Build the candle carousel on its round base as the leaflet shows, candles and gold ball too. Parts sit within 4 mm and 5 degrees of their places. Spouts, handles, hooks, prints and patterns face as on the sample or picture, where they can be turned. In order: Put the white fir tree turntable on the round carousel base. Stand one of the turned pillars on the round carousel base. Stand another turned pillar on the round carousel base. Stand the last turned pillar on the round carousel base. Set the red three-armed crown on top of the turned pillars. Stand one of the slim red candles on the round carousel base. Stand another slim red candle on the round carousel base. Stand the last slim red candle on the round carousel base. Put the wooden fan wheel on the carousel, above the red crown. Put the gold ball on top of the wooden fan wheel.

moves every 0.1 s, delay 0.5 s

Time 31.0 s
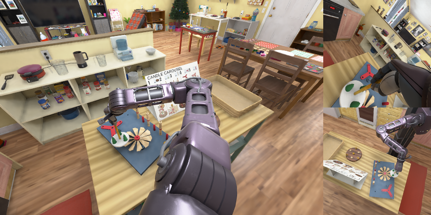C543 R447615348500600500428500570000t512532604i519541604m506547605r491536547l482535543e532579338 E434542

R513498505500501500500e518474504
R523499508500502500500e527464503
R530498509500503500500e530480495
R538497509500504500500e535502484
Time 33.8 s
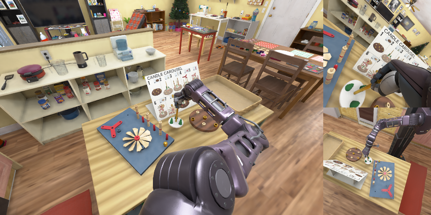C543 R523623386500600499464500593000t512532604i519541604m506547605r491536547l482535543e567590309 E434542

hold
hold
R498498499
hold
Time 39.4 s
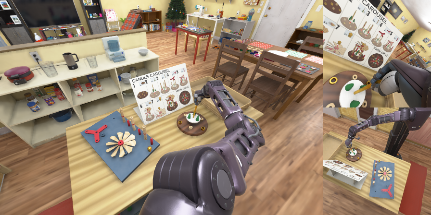C543 R553631400500600500484500599000t512532604i519541604m506547605r491536547l482535543e565590311 E434542

R497503496
R497503496
R498504497
R499499500
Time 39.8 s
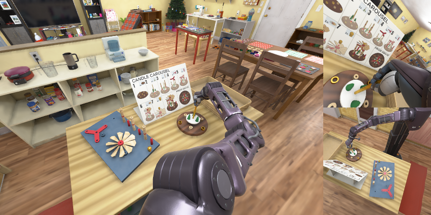C543 R553633399500600500484500599000t512532604i519541604m506547605r491536547l482535543e566591310 E434542

R500499501
hold
hold
hold
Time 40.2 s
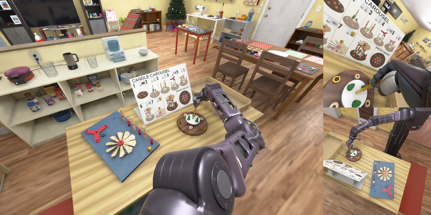C543 R552633399500600500484500599000t512532604i519540604m506547605r491536547l482535543e566592309 E434542

hold
R499503498
R498506497
R498507497
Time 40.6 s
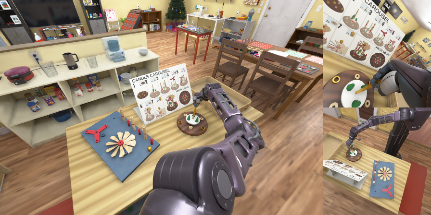C543 R552633399500600500484500599000t512532604i519540604m506548605r491536547l482535543e566591309 E434542

R499508497
Rt501512496i501501501
hold
hold
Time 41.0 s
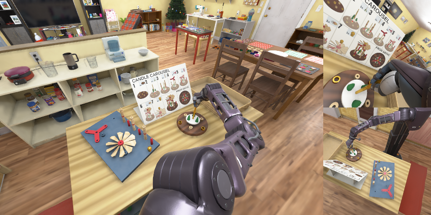C543 R552633399500600500484499599000t512532604i519540604m505547605r491536547l482535543e566592309 E434542

hold
Rt500511496i499498499
R499503499
R499501499
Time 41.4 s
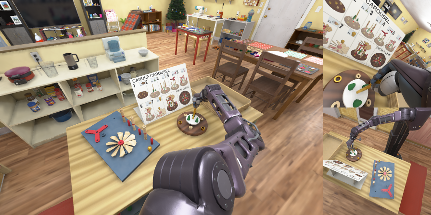C543 R552634399500600501484499599000t512532604i520540605m506547605r491536547l482535543e566592310 E434542

R499500500
hold
hold
hold
R499499499
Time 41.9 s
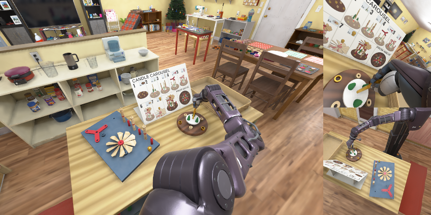C543 R552634398500600500484500599000t513532604i520542605m506548605r491536547l482535543e566592309 E434542

hold
hold
hold
hold
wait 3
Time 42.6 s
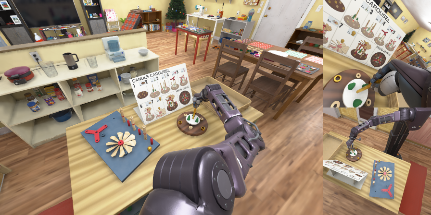C543 R552634398500600500484500599000t513532604i520542605m506548605r491536547l482535543e566592309 E434542

Rt500507498i499498500m499493497
R499500499t500502499i500499500m500498499
R499501499t500499500i500501500m500501500
Rt500497500i501505501m500504500
Rt500495500i501507500m500506500
Rt500481500i500526499m500519500r500500503l500499501
Ri500523499r500498505l501498505
Ri499517499r500499503l500499503
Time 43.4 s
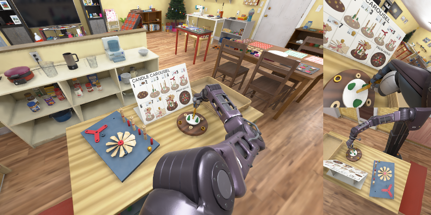C543 R552634398500600500484500599002t513531604i520542606m505548605r491536547l482535543e566592309 E434542

Rr500498503l500499505
Rr500498503
Rl501499503
Rr500500502
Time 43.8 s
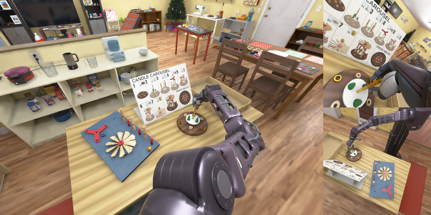C543 R552634398500600500484500599035t512516604i521562605m505564605r491535550l482534544e566592309 E434542

hold
R498498499r500501501
R498497499
R498494500500501501500
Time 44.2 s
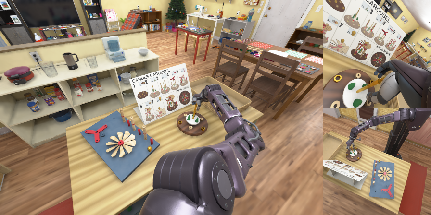C543 R552634398500600500484500599045t512511604i520568605m505568605r492533554l482533550e566592309 E434542

R496490500499502502500
R491484502499503504500
R484482504500505506500
R474484505499507508500
R464489504499508511500
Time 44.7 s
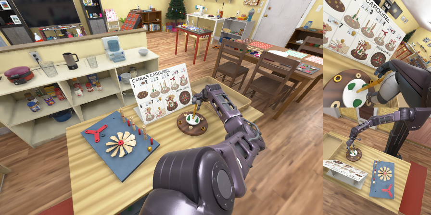C543 R552633398499600500484500599045t512511604i520568605m505568605r492534555l482533550e566592309 E434542

R455496500499510514500
R452503494500511515500
R453509486501512516500
R456513479501512517500
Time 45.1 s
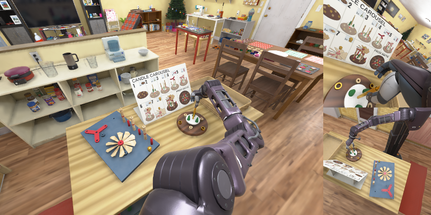C543 R545627400490599499492500600045t512511604i520568605m505568605r492534555l482533550e565591311 E434542

R461515472502512517500
R465517466502512516500
R468517459503512516500
R471517457504511515500
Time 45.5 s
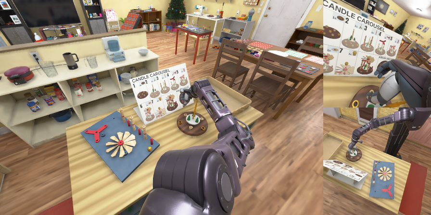C543 R528628398472596502506500600045t512511604i520568605m505568605r492534555l482533550e560598310 E434542

R477513461503508512500
R482510469502506509500
R487506480501504506500
R491504488501502503500
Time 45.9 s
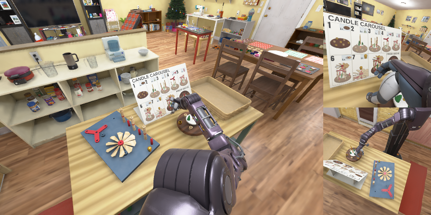C543 R513634385452587511523500597045t512511604i520568605m505568605r492534555l482533550e555613296 E434542

hold
R498500498
hold
R499499499500500500500
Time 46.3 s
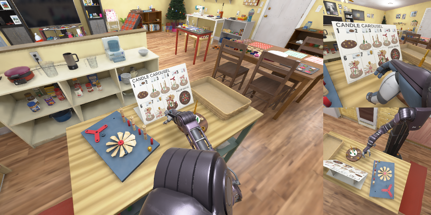C543 R506638373442579520532500595045t512511604i520568605m505568605r492534555l482533550e549623282 E434542

hold
Rt500499501i499501501m500498500
R499500500t500495501i498507501m499488495
Rt500487501i496514501m499474480
Rt500483499i495518498m499474468
Rt501485498i495513497m500483468
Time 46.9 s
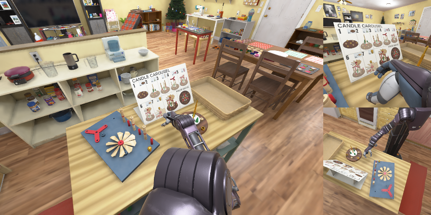C543 R505638372441578520533500594045t512511604i520568605m505568605r492534555l482533550e548623280 E434542

Rm500495480
Rt500496499m501498490
Rm501499495
Rt499500500i500498500
R497499497500500501500t500511501i500488501
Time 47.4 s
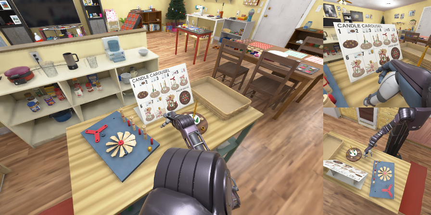C543 R505638372441579520533500595054t512496605i516585606m504540579r492534555l482533550e548623280 E434542

R494499494501499502500i500488500
R488500490502499504500t500513500i499491499
R483501487502498506500t500511500i500492499
R478503486503498509500t500505500i500495500e493505486
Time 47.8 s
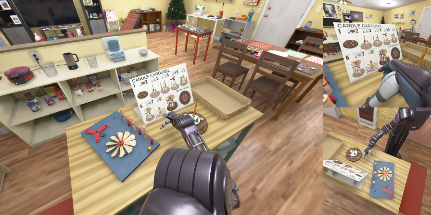C543 R505638372441579520533500595059t513490603i513586605m505537563r492534555l482533550e548623280 E434542

R474504486503497511500t500506500i500496500
R474506487503497511500i500497500
R476507489503498511500t500508500i500492500m500500498r500500498l500501499
R479508492503498509500t500501500i500497500m499500500r500500501l500500501
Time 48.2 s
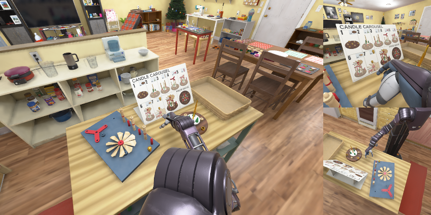C543 R502638369438576521532500595039t513503604i513573605m506536563r492534555l482533550e546625277 E434542

R483507495502498506500i500502500r500500501l500500501
R488506497501499504500t500498500m500500501
R493505499
R495503500
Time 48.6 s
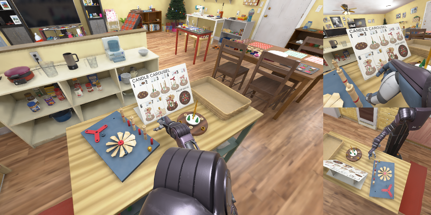C543 R491640364426564521528500596027t513511604i513565605m506536562r492534555l482533549e542627271 E434542

hold
R498501499500500501500
hold
hold
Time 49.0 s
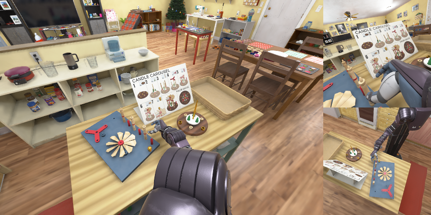C543 R486642363422558521527500596028t513511605i513567605m505536562r492534556l482533550e540628269 E434542

hold
hold
hold
hold
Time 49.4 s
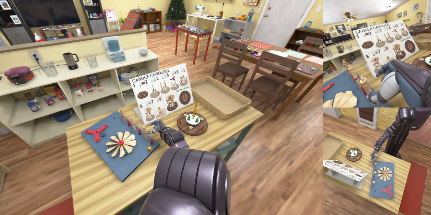C543 R485643363421558521527501596028t513511605i513567605m505536563r492534556l482533550e539629269 E434542

R500500500
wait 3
R495502499t500506500i500495500
R491505500
R487509501i500495500
R485511501t500504500i500495500
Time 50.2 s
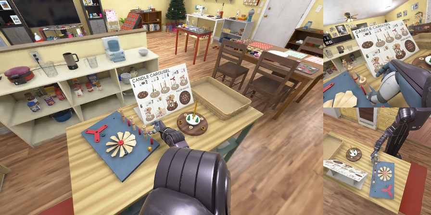C543 R485643363421558521526501596028t513511605i513567605m505536563r492534556l482533550e539628269 E434542

R486510502t500504500i500495500
R489507501t500504500i500495500
R493505501t500504500i500495500
R496503500t500505500i500495500
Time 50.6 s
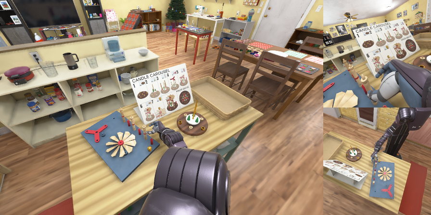C543 R482646363421557521526501596020t513516605i513562605m505536563r492534556l482533550e537629269 E434542

R498501500t500505500i500495500
Rt500505500i500495500
Rt500505500i501495500
Rt500501500i500498500
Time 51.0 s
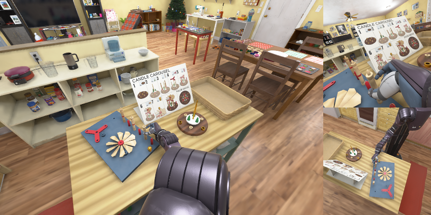C543 R478649364421558521526501596014t513520605i513557605m505536563r492534556l482533550e533631270 E434542

Rt500505498i501494498m500500499r500500499l500500499
Rt500510496i501490496m500500497r500500497l500500498
Rt501513496i502488496l501500498
Rm500500497l501500498
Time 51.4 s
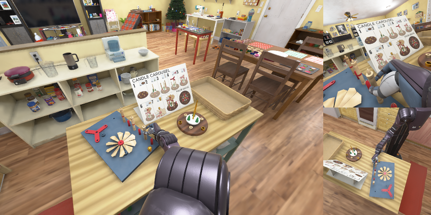C543 R478649364421558521526501596007t513525605i513552606m505536563r492534556l482533550e533631270 E434542

Rm500500497r500500498l501500498
R499499499t502517494i503484493r500500498
R499497499t502518493i503482492m500500497r500500498l500500498
R499495499t502519493i502481492r500500498l500500498
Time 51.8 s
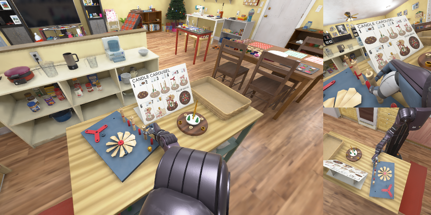C543 R478649364421558521526501596005t513526604i513550605m505537560r492534553l482533549e533631270 E434542

R499493500m500500497r500500498
R499492500r500500498l500501498
R499490500t503519493m500500498r500501498
R499487501m500501498
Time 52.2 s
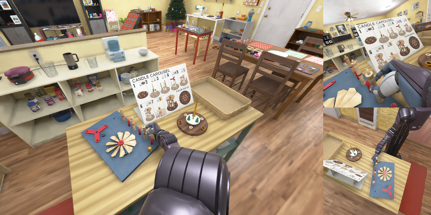C543 R478649364421558521526501596004t513527604i515550605m505537557r492534551l483533546e533631270 E434542

R498484504500500499500
R498480511500499497500e504497519
R498475518500499496500e510494532
R499469527499500495500e509490543
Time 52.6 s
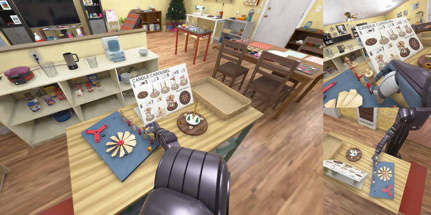C543 R478645364421558521527501596004t513527604i513550605m506537554r492534548l482534544e532631270 E434542

R500465536498500493500r500501499l500501499
R503462543497500491500
R505462546497501490500
R509465544498504490500
